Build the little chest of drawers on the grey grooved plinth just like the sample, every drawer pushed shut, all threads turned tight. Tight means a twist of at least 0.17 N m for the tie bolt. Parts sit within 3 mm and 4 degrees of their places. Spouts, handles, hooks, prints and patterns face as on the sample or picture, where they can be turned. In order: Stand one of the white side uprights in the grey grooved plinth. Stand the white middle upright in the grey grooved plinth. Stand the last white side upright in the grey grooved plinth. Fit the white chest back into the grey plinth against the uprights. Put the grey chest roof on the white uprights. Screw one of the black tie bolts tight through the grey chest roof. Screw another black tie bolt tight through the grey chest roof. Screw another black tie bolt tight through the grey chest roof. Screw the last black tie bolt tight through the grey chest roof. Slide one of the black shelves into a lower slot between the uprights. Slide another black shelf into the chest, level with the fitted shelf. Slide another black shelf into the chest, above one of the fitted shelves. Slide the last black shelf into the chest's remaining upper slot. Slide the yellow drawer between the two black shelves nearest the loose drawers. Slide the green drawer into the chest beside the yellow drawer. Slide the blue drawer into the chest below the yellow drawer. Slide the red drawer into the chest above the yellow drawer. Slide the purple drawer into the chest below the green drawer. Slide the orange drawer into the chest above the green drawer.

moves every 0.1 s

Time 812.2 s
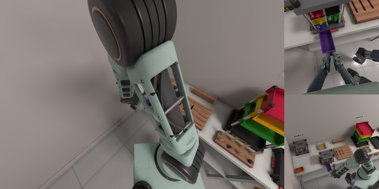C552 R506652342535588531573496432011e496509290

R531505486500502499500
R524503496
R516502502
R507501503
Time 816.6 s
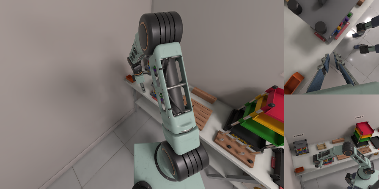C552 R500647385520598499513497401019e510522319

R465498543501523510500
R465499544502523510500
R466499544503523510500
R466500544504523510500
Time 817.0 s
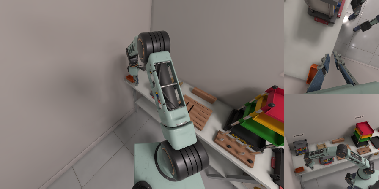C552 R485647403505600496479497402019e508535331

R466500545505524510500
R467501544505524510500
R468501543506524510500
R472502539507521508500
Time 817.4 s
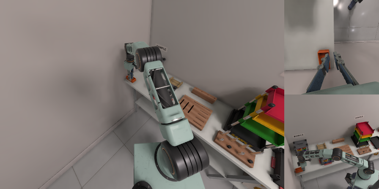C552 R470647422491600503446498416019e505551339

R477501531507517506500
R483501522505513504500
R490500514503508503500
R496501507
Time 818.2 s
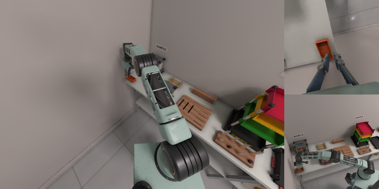C552 R464648430487598511433499426019e502559342

hold
hold
hold
R499507501500500499500
R499513503500501499500
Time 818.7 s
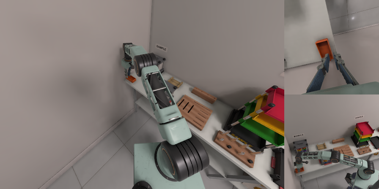C552 R464649430487599511433500426019e502560342

R499520503
R500521502
R500518500
R500512500
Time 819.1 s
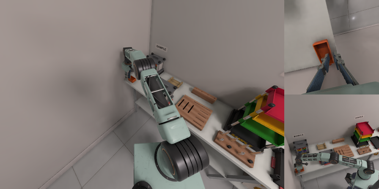C552 R464657431488599511432500427019e501565343

R500506500
hold
hold
R500500500500500499481
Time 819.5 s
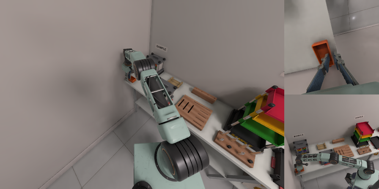C552 R464658431488599511432500427019e501566343

hold
hold
hold
hold
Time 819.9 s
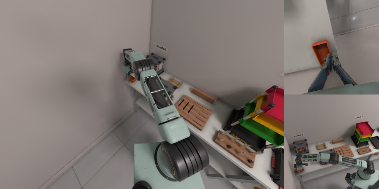C552 R464659431488599511432500427002e501567343

hold
R501499500
R501494500
R502489499500498500500
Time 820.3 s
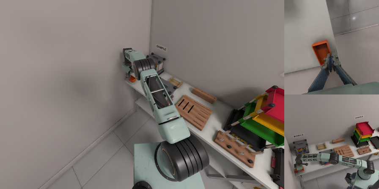C552 R464657431488599511432500426001e501566343

R506489498500491500500
R512493496500482501500
R520494493499472501500
R526494490499465500500
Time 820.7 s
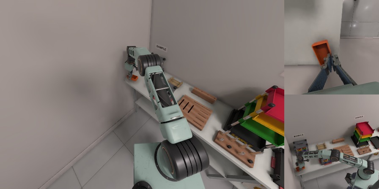C552 R470654429484599507459500409001e506561343

R530495487499461500500
R533497485499458500500
R536498484499457500500
R536500484499457500500
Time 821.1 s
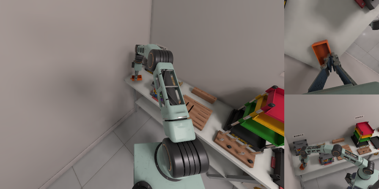C552 R485652422483598496519500402001e518556344

R533500485499460500500
R530500486499464500500
R523500488499471500500
R518501491500477500500
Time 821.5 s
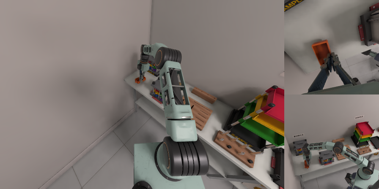C552 R496652417486598488564500423001e526555345

R511503494500485499500
R505505497500492499500
R502505499
hold
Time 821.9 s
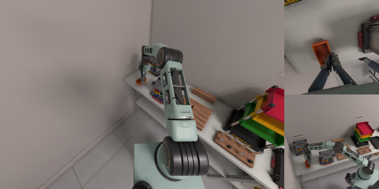C552 R499654415488598487572499430001e528555345

hold
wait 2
R499504501500499501500
R499508501
R499510501
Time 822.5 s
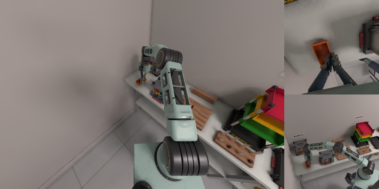C552 R498656416487598486572500431001e528556345

R499508501
R499507500
R500505500500499500500
R500503499
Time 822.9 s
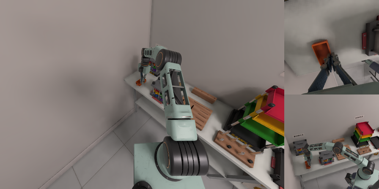C552 R498658416488598487573500431001e527558346

hold
hold
R500503500499500500513
hold
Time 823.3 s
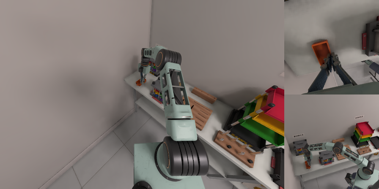C552 R498658416488598487573500431001e527558346

hold
hold
hold
hold
hold
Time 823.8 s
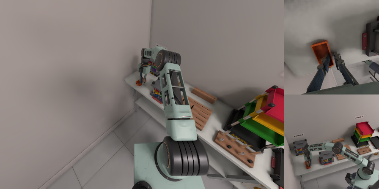C552 R498659416488598486573500431019e527558346

hold
R500492500500500500505
R500484500
R499480499501500500500
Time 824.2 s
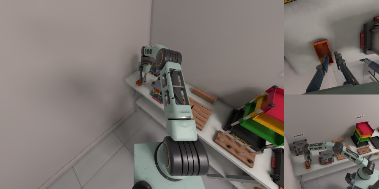C552 R498655416488598487573500431024e527557346

R497482498503500498500
R492486495508500492500
R485491491513500485500
R478493487519500480500e450455467
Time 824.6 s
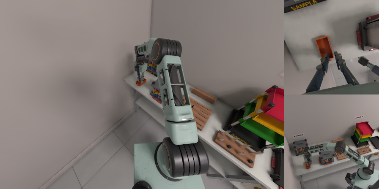C552 R494650413503600501573499431024e521544339

R475493485523500477500
R477494487521500479500
R481497492517501483500
R489500496512501488500
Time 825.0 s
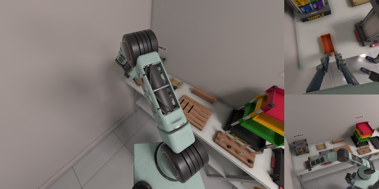C552 R485648408530591529572498430024e497533325

R492500497508500492500
hold
hold
hold
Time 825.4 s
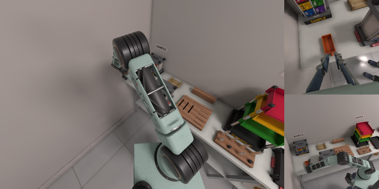C552 R484648408535588533572498430024e491534321

hold
hold
R499507499500499500500
R499515498
R499521498
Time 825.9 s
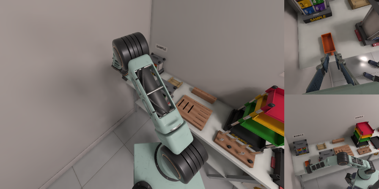C552 R484651407534588533572498431024e490535322

R500522499
R501517501
R502512502
R501506502500499501500
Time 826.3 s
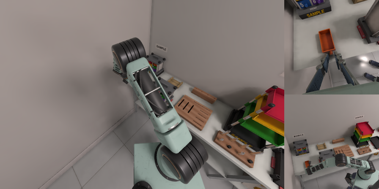C552 R484659408534588533572498431024e488539324

hold
R501500500500500500500
hold
R500500500500500500476
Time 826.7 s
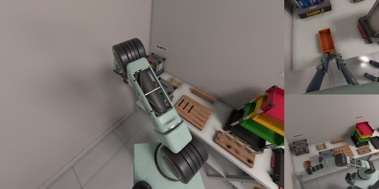C552 R484660408534588533573498431024e488540324

hold
hold
hold
hold
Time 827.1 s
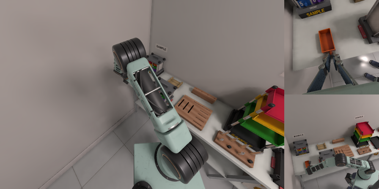C552 R484659408534588533573498431011e488539324

hold
R500499500
R500494499
R501488496
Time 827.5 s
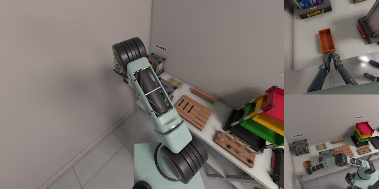C552 R484658407534588533573498431011e489539324

R502486484
R503486471
R504486460
R505486453500501499500
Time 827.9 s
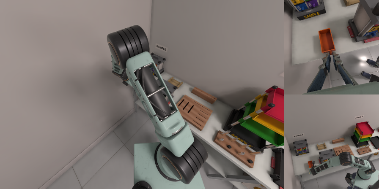C552 R486652394533588534573499431011e489529316

R506488449
R507488449
R508488450
R511489450
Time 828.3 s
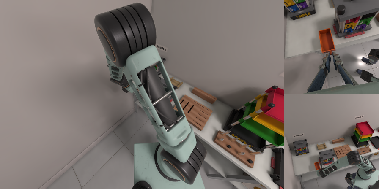C552 R489646372534588534573499431011e491517302

R514489450
R516489452
R520489453
R525490456
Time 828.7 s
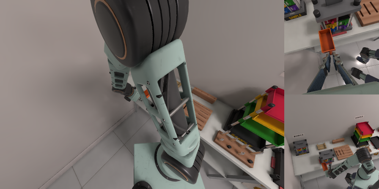C552 R497641351534588534573499431011e498507288

R530490460
R534490465
R534492476
R531494486499501499500
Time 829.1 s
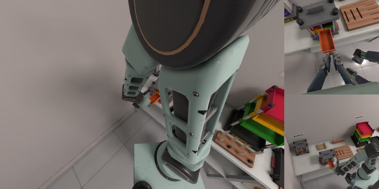C552 R511638338534588534573498431011e510501278

R523497497
R515499503
R507500503
hold
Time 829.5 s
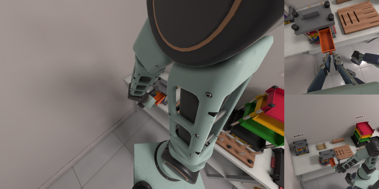C552 R517637338535588533572497431011e514500277

hold
hold
hold
R503500505
R505501509500499500500
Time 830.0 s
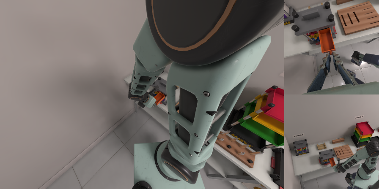C552 R518637340535588533572497431011e514500277

R507501511
R507500510
R508500509
R510500510
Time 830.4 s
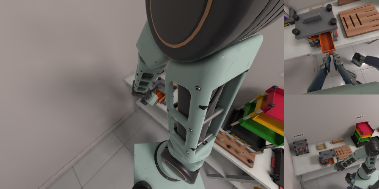C552 R521638344534588533573497431011e514500279

R516500516501500499500
R522500522e496503509
R524500525
R524499525
